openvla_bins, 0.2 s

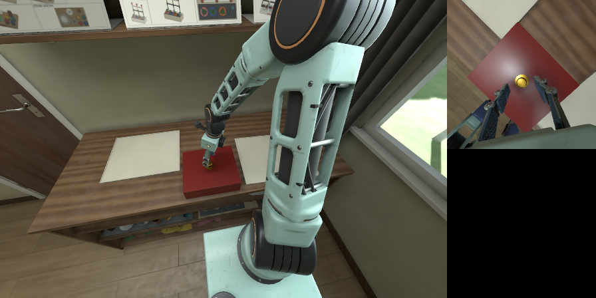R -69 42 717, -17 58 80, 34 -73 60, 64. Base. Camera 734, 0 -64 -77

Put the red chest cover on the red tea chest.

128 111 106 128 128 127 128 128 128 128
